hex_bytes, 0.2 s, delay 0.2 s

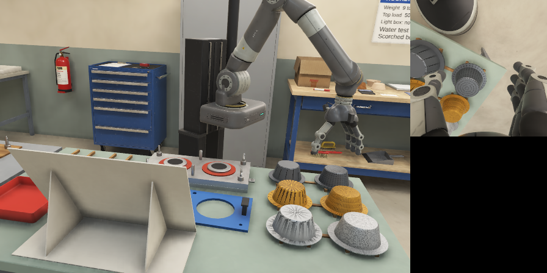R 513 427 1184, 0 100 1, 97 0 25, 147, tips 0 -86 176, 30 84 178, 0 84 178, -30 84 179. Base. Camera 549, 1 32 95, 100 -4 0

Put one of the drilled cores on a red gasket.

6D77A086E81C80585609E800800800800800800800800800800800800800800800
